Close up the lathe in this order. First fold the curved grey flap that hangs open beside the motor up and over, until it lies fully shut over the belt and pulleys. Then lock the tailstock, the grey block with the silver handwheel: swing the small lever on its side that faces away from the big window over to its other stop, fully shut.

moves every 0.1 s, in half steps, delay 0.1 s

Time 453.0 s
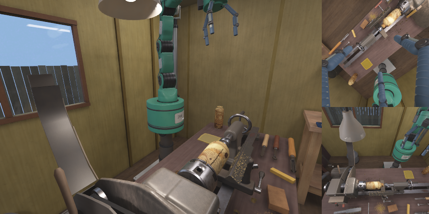C516 R562473422508597477437487423128e515392560

hold
R492504498499494506500
R480510494496484512500
R465520489492478521500
R452526488490476530500
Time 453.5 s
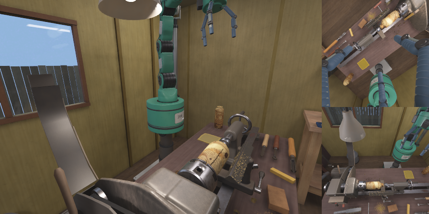C516 R558475421502597475446480418128e515392560

R442530487491478534500
R436532484491480534460
R430536482492480536460
R429538481493480538460
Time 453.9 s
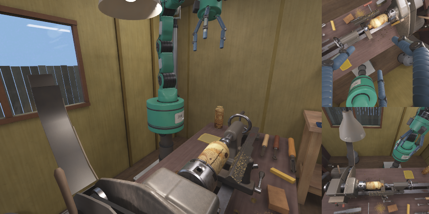C516 R545482418484593468466465413093e515393560

R429538481496480538477
R427536482496480538500
R427536482497482537500
R430536482498482539500
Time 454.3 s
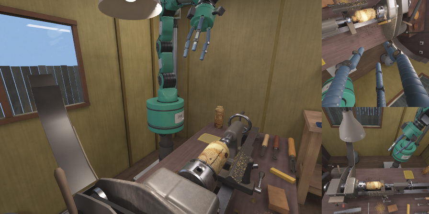C516 R531489414466586462489456411070e515394559

R429538481499484540500
R427538482501484539500
R427534482503484538500
R428536484504486540500
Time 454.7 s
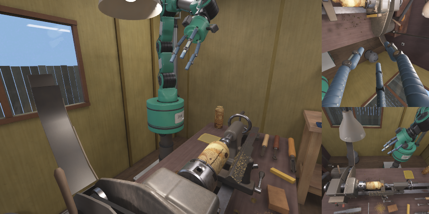C516 R516497410449575458511458410070e517395554

R429536481506484539500
R430538482512480535500
R428536484518478529500
R430538482521476522500
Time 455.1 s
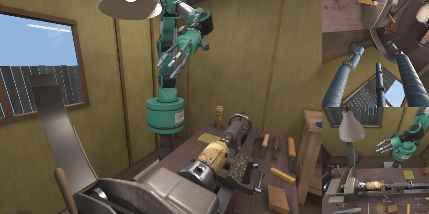C516 R501505406438565456532470410070e518397548

R433540483524474520500
R431540484524472520500
R430538482524472520500
R432538481525474517500
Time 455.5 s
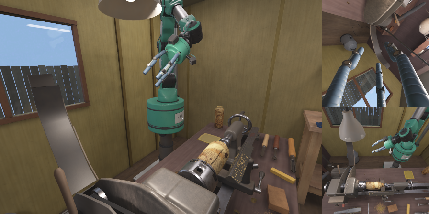C516 R486514402438564456554495416070e516398543

R433538483525474517500
R433538483525474517500
R431538484524474520500
R431538484524474520500
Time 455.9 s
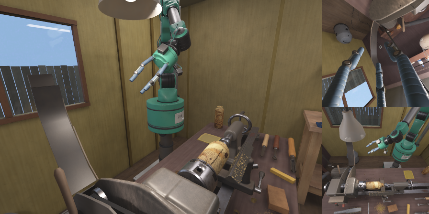C516 R473521399438564456567514427070e514400536

R433540483526474519500
R434538485525474517500
R433538483525474517500
R433538483523472518500
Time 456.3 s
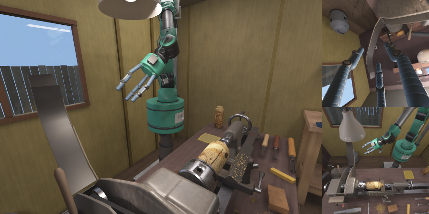C516 R460529395438565456576536445070e510402528

R433538483524472520500
R433538483524474520500
R432538481526474519500
R433538483525474517500
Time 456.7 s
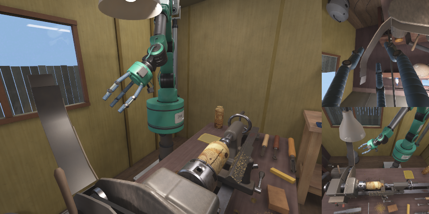C516 R446537392438564456578554469070e505405519

R433538483525474517500
R436540481523474518500
R437540478524474520500
R441538481524474520500
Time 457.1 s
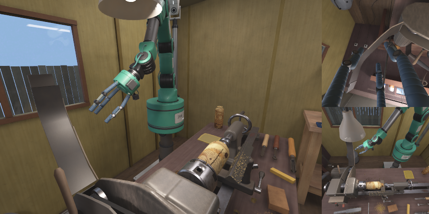C516 R432545388438564456574567494070e499410510

R449536482525474517500
R459532481525474517500
R469526481522476517500
R480520487516482514500
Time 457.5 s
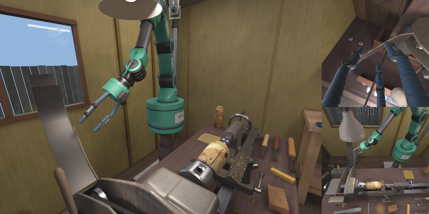C516 R423553384438565456564575520070e494414503

R489510493510490508500
hold
R499498498
hold
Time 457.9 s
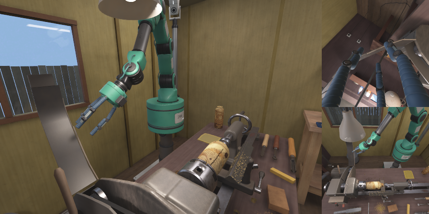C516 R421554383438565456560576526070e493415501

hold
hold
R487512491
R474526481
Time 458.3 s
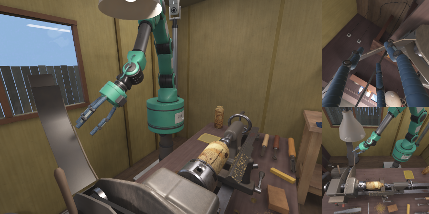C516 R421554382437564456560576526070e492416500

R466538476e477526463
R469534477500500500472e479524466
R477520482498498501500e484520475
R484514482501496502500e489516483
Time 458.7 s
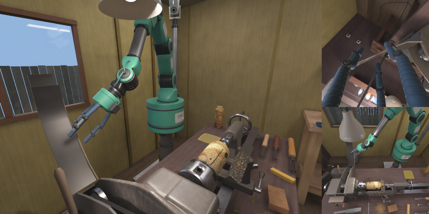C516 R414562377438564456560576526070e488421493

R497500480505492504500e495506489
R509490480509488506500
R521482477513482509500
R529476470516476511500
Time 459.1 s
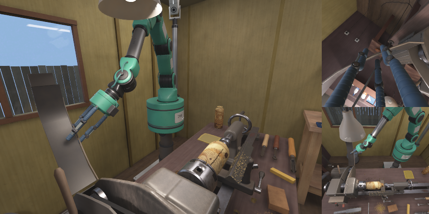C516 R415560374438564455554576535043e488421492

R533474463521472515500
R535476462522470517500
R535480462522468517500
R533482463522468517500
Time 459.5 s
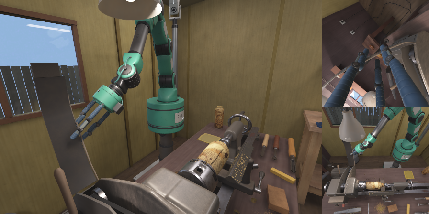C516 R422556367441565452537575555042e491419491

R533484465522470517500
R534488464522470517500
R533492463523468518500
R531496466523470518500
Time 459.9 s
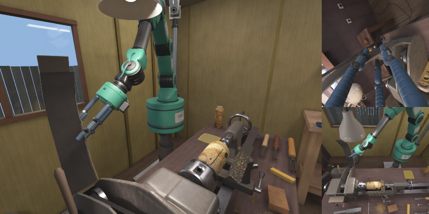C516 R429553361443565450514568572042e493418489

R532498468522470517500
R535496469521470518500
R533496470521470518500
R533496470522470519500
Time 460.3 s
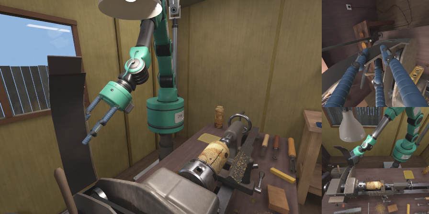C516 R436552354445566448490557582042e495419486

R535498469521470518500
R536500468521470518500
R536498468519472519500
R537498465519472519500
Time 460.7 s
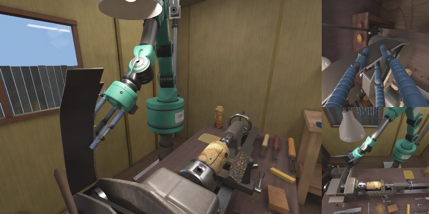C516 R443552348448566446465541584042e498420483

R542500465519470519500
R544502461519470519500
R546500460517470520500
R552500458517470520500
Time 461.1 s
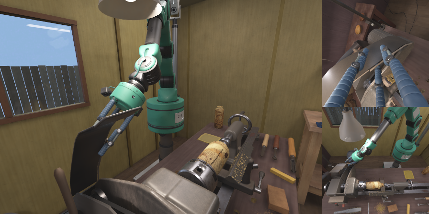C516 R452553340450567445444523579042e501423479

R553504457516470518500
R552506458515472517500
R547506461511476514500
R539508468510480512500
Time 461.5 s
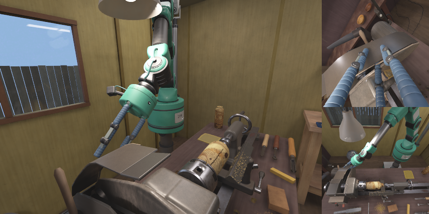C516 R463555332452567443427506568043e505427474

R534506472510480512500
R531502474511478514500
R526502477511480514500
R523502481510482512500
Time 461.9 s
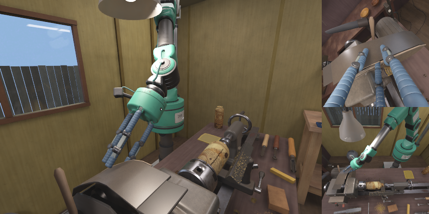C516 R469556326454567442418493557043e508429471

R520506487505488508500
R517508494502494503500
R514512500
R511514503500500500500
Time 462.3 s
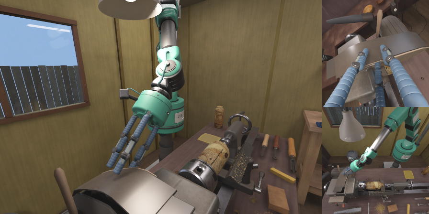C516 R473558324455567442415488552042e509431469

R508514505
R506510506
R505510504
R504508502
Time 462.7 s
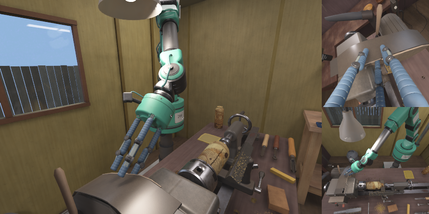C516 R474560325454567441416488552042e510432468

R503508501
R502506499
R502506499
R502506499
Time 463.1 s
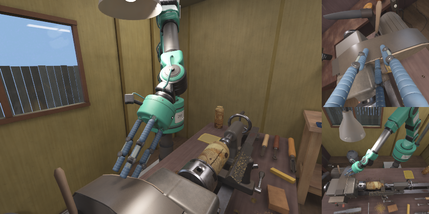C516 R475561325455567442415488552042e510432468

R502506499
R503506501
R506504506
R509502511
